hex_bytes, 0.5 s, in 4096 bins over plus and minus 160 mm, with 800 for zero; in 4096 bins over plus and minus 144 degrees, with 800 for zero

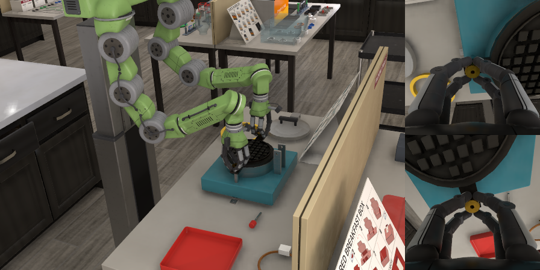R 56 949 1503, 0 100 0, 77 0 -64, 1, tips 19 -8 147, 18 9 147, -18 9 147, -18 -9 147. L 173 949 1740, 0 100 0, -56 0 -83, 0, tips 19 8 147, 18 -8 147, -18 -9 147, -18 9 147. Base. Camera 1092, -3 48 88, 100 7 0

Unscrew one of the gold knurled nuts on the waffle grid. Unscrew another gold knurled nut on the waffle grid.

8098008008008035B0FFF7FE8BF7AF80072C78380072477F8008DA7848027FE8007FF8015B0FFF8027647A58008E177E8008DA785800727783800800800
